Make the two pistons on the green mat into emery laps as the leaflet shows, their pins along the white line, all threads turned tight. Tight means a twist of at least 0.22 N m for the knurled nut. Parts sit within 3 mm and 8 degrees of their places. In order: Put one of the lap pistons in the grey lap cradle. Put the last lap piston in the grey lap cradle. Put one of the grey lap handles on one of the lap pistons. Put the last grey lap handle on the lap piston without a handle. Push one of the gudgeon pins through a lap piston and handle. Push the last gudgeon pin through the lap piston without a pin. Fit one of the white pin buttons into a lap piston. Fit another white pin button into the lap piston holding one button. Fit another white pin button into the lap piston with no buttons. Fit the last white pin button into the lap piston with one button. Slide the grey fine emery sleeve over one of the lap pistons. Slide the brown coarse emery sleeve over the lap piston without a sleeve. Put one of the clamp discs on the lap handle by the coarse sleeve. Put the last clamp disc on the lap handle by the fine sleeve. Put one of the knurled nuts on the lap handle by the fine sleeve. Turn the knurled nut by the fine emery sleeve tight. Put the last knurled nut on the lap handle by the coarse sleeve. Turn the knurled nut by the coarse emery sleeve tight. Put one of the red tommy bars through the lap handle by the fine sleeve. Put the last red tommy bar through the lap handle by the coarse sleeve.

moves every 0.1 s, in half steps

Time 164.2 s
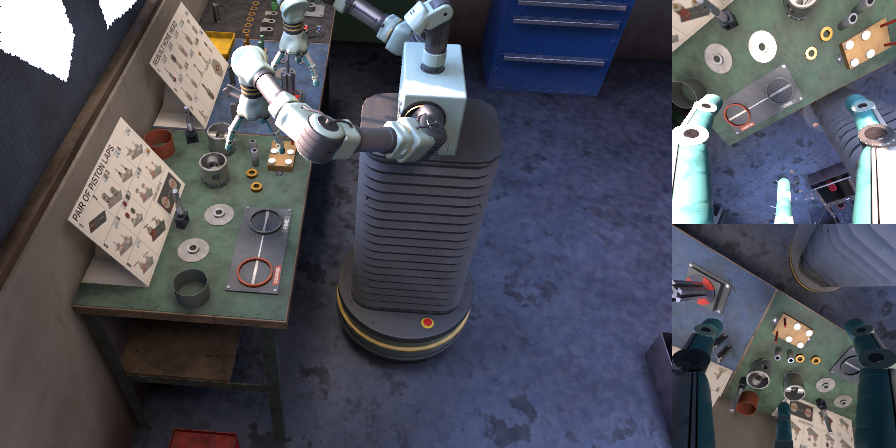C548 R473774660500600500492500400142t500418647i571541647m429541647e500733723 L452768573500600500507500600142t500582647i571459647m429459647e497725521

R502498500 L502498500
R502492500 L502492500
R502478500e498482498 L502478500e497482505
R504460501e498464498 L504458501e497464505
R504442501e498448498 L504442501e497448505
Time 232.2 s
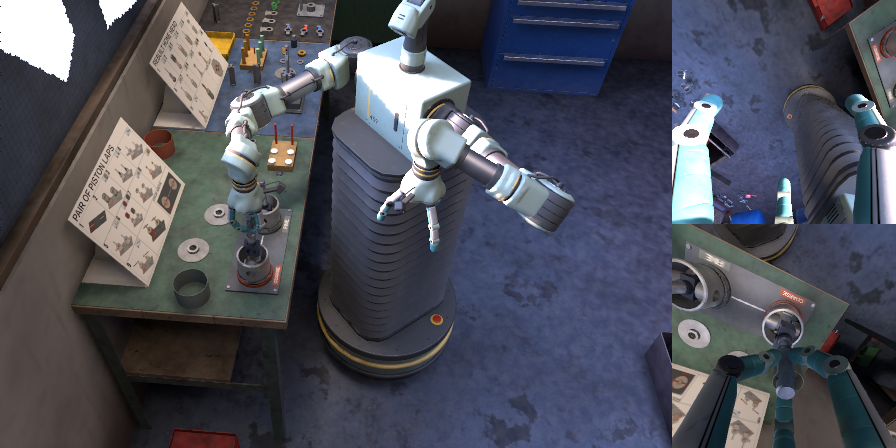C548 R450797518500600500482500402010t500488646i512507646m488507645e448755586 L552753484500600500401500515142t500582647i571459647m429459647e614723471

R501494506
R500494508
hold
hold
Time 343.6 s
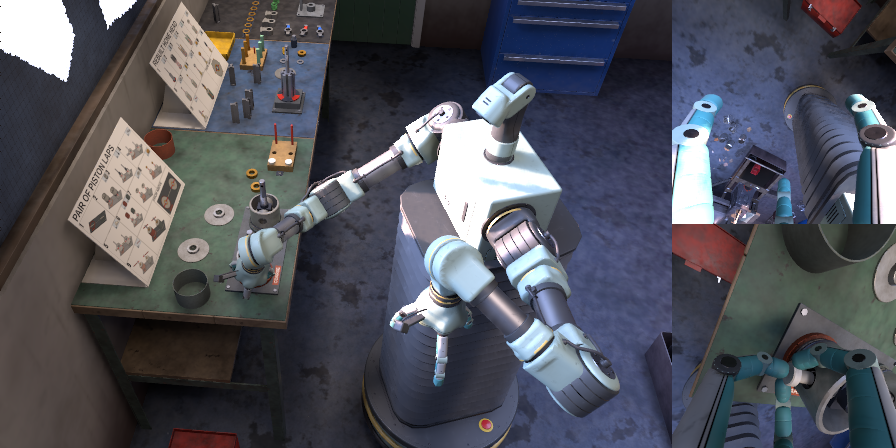C548 R447837501482594528512474596012t500497629i517508631m483509631e503790539 L553753405500600500413500550142t500582647i571459647m429459647e606724370

hold
hold
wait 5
R502498502
Rt500501499
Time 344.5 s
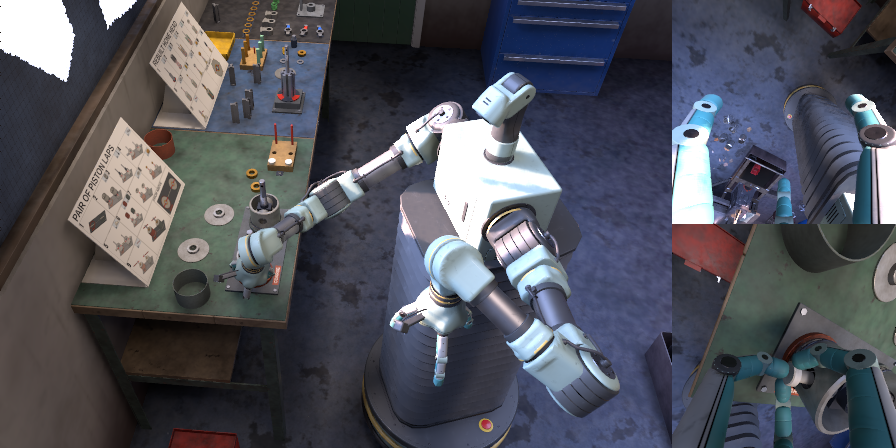C548 R447838501482594528513474596012t500497629i517508631m483509631e503790539 L553753405500600500413500550142t500582647i571459647m429459647e606723370

hold
hold
R502496500
R500496500
hold
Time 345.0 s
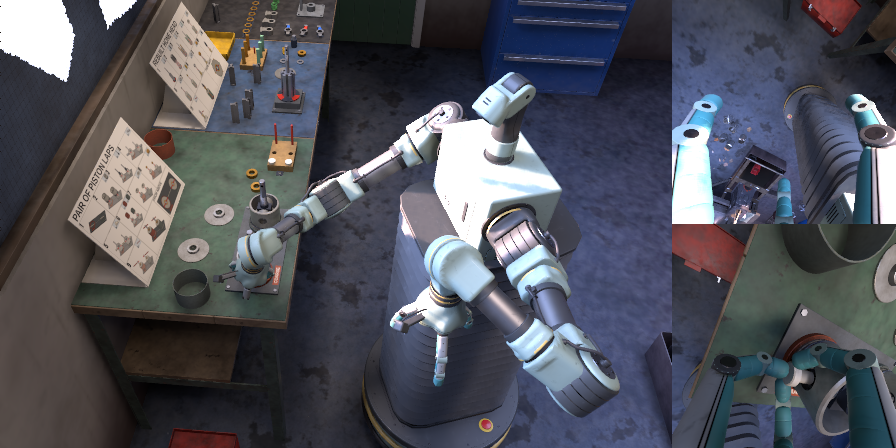C548 R447838501482594528513474596012t500497629i517508631m483509631e503790538 L553753405500600500413500550142t500582647i571459647m429459647e606723370

hold
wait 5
R503496505i488498494
R505496505498502502500
R504496509
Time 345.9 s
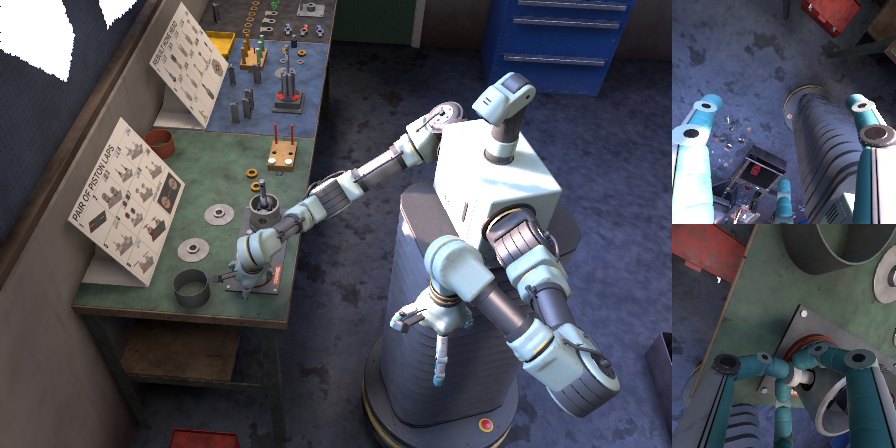C548 R447838501482594528513474596012t500497629i517508631m483509631e503790538 L553753405500600500413500550142t500582647i571459647m429459647e606723370

R506496511
R503496513500500500500
R503498513
R504498511t500501500
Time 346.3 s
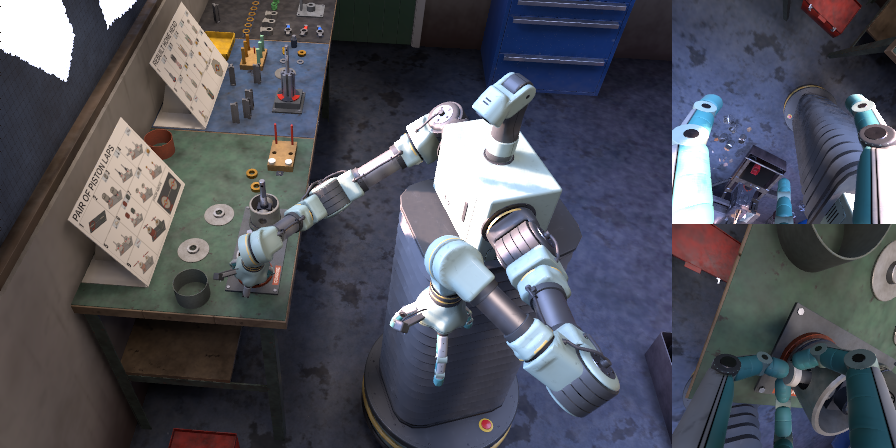C548 R447837502482595527513475596012t500497629i517508631m483509631e503791540 L553753405500600500413500550142t500582647i571459647m429459647e606723370

R506498511
R505498513
R503498513
R504498511
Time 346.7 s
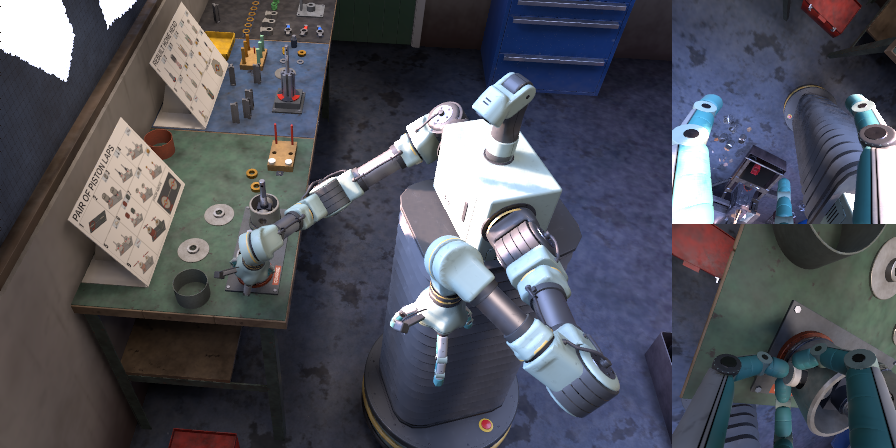C548 R447838504482594527513475596012t500497630i517508631m483509631e503792542 L553753405500600500413500550142t500582647i571459647m429459647e606723370

hold
hold
hold
R503496505t501500500i503502499m497502499
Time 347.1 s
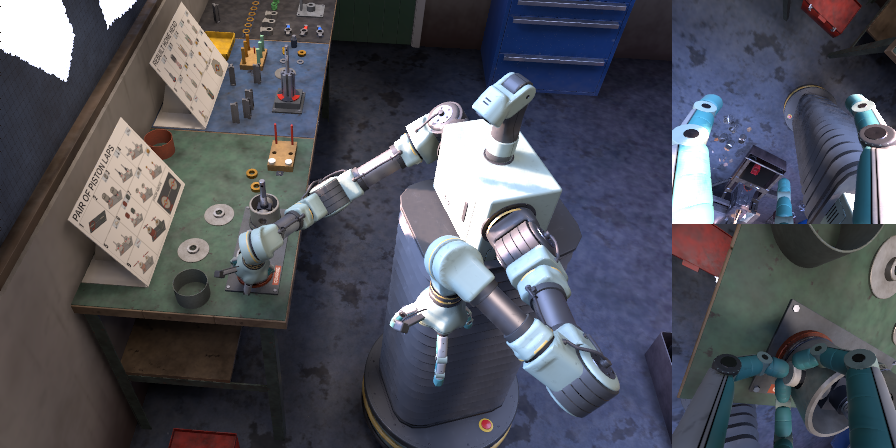C548 R447838504482594527513475596012t500497630i517508631m483509631e503792542 L553753405500600500413500550142t500582647i571459647m429459647e606723370

hold
Ri503502499m497502499
Ri506505503m494504503
Ri506506503m494504503
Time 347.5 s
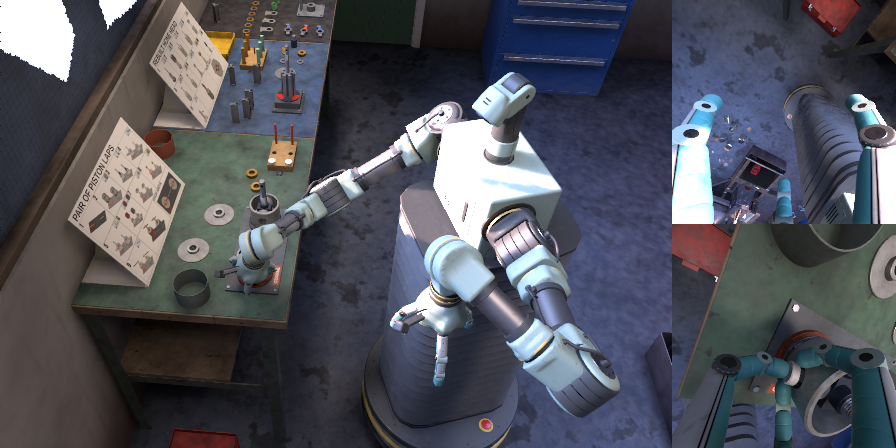C548 R447838504482595527513475596020t500497630i523511632m477512632e503792542 L553753405500600500413500550142t500582647i571459647m429459647e606723370

Ri505507503m494504503
Ri505507503m494505503
Ri505507503m493505503
Ri506507502m493504502
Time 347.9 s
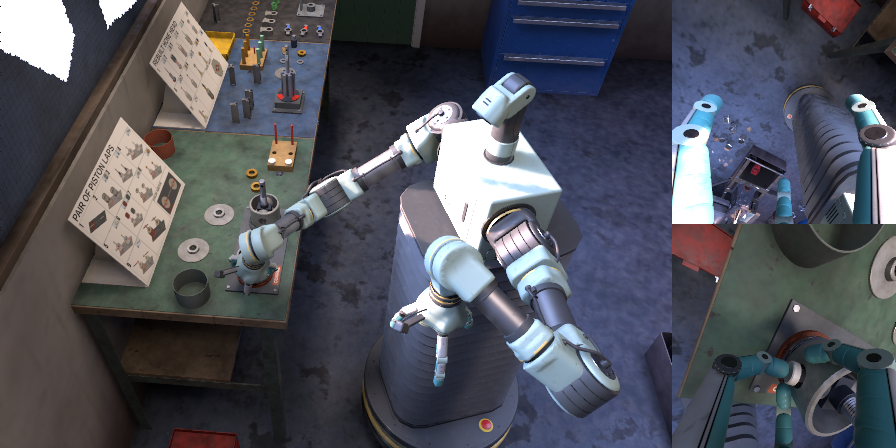C548 R447838504482595527513475596031t500497630i529517635m470517635e503792542 L553753405500600500413500550142t500582647i571459647m429459647e606723370

Ri506506502m493504502
Ri506506502m493504502
Ri507505502m493504502
R503498505i507505501m493505501
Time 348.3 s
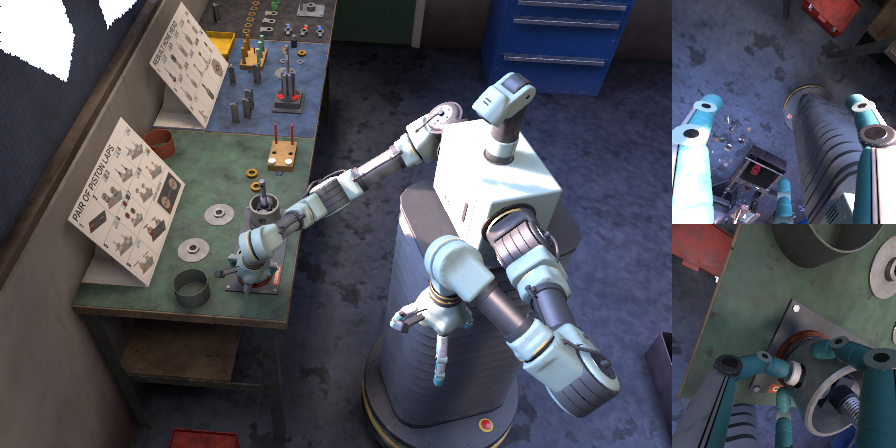C548 R447838504482594527513475596043t500497630i536520637m461522638e503792542 L553753405500600500413500550142t500582647i571459647m429459647e606723370

Ri507504501m492505501
Ri508504501m492504501
R504498503i508504501m492504500
R503498505i508504500m492504500
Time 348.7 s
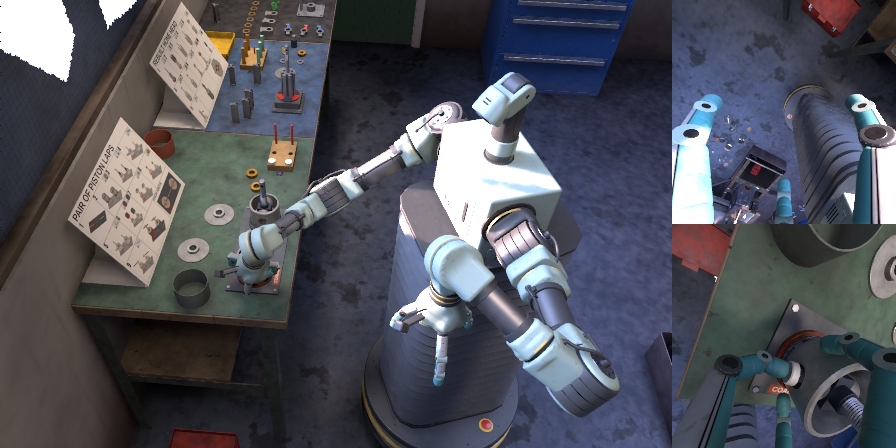C548 R447838504482594527513475596057t500497630i545525638m452527638e503792542 L553753405500600500413500550142t500582647i571459647m429459647e606723370

R503498507i508504500m494504500
R502496509i506503500m496503500
R504494509i504502501m497502501
R504492509i503502501m497502501
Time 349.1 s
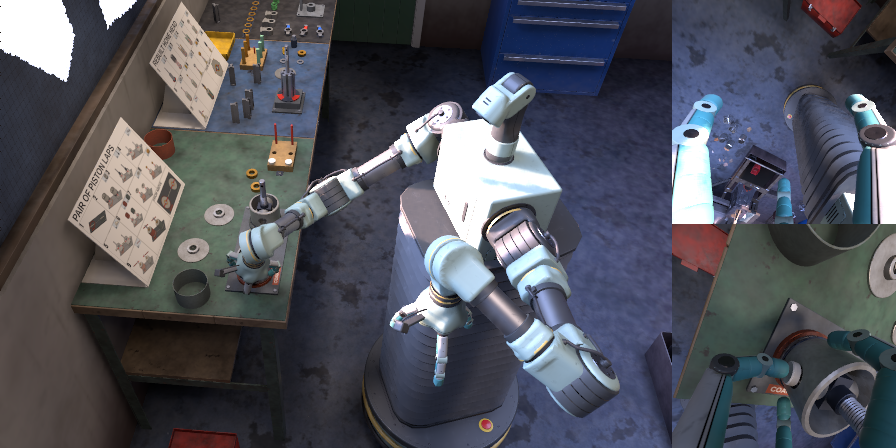C548 R447838505482594527513475596067t500497630i552529638m446531639e503792543 L553753405500600500413500550142t500582647i571459647m429459647e606723370

R505492507
R503490507i502502501m497501501
Ri503502501m497501501
R503492507m497501501
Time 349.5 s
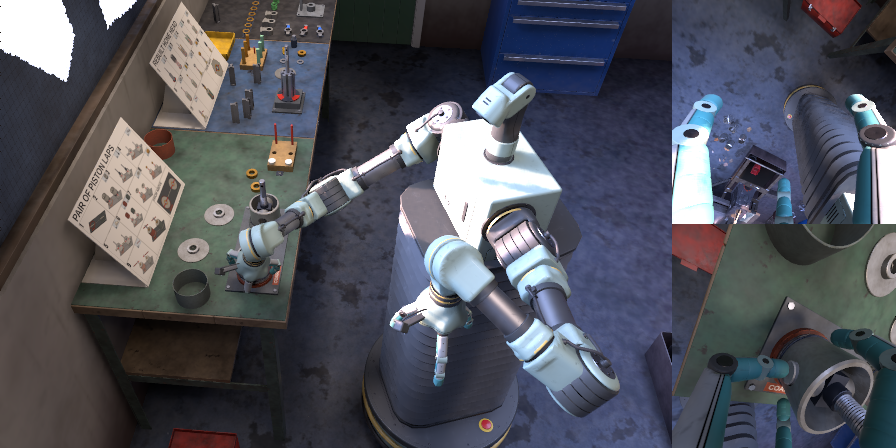C548 R447837506482594527513475596072t500497630i555531640m443532640e503792544 L553753405500600500413500550142t500582647i571459647m429459647e606723370

R502494509i503501501m497502501
R504496511i497499502m503499502
R504498511i497499503m503499503
R504498509
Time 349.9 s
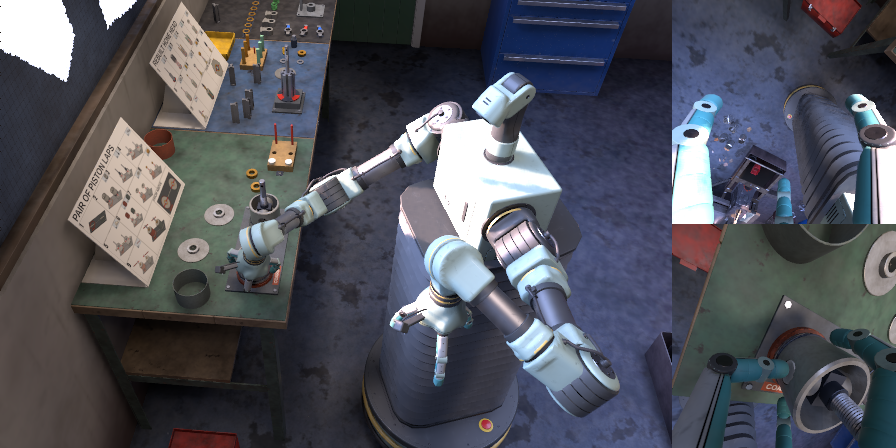C548 R448837507482594527513475596071t500497630i554531642m444532643e503793545 L553753405500600500413500550142t500582647i571459647m429459647e606723370

Ri497498502m503499502
R503496505i498499502m502499502
hold
R502496498i500500501m499500501
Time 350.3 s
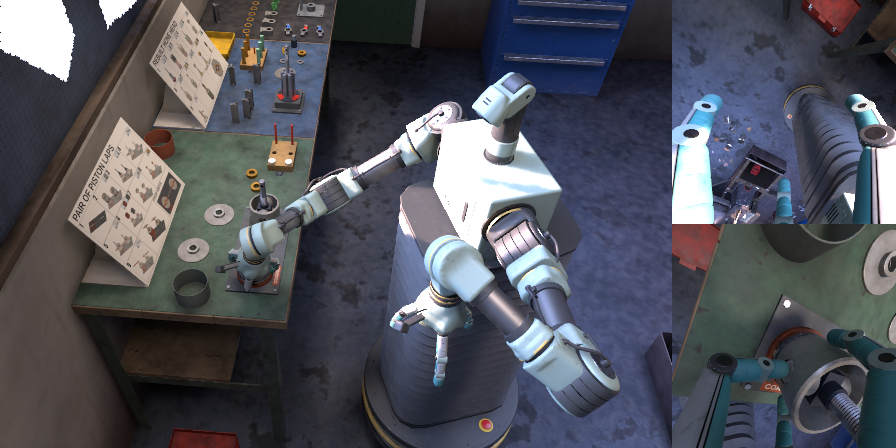C548 R448837507482594527513475596069t500497630i552530644m445531645e503793545 L553753405500600500413500550142t500582647i571459647m429459647e606723370

R502496490i501501501m498501501
R502496480i502501501
R501496474m499501501
R501496476i501501501m499501501
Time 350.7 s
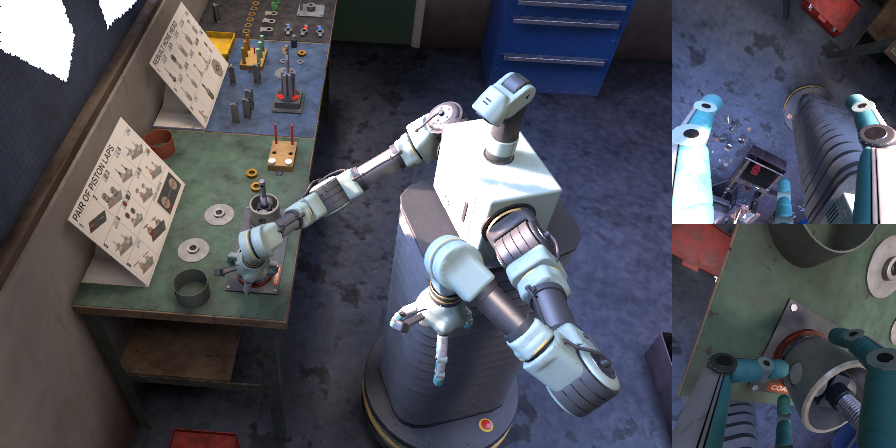C548 R447837504482595527513475596072t500497630i554531645m443533646e503792542 L553753405500600500413500550142t500582647i571459647m429459647e606723370

Ri501501501m499501501
Ri501501501m498501501
Ri502501501m498501501
Ri502501501m497502500
